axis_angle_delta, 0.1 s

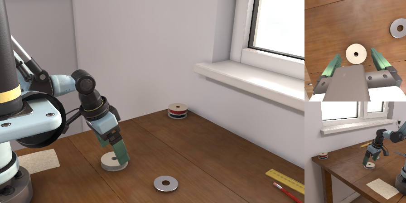R 290 -17 44, 33 0 -94, 0 -100 0, 94. Camera -19 -634 462, 53 76 -38, 82 -57 1

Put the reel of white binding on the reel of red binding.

position: -0.1 -0.1 -0.3; rotation: -0.35 0.92 -0.19 0.3
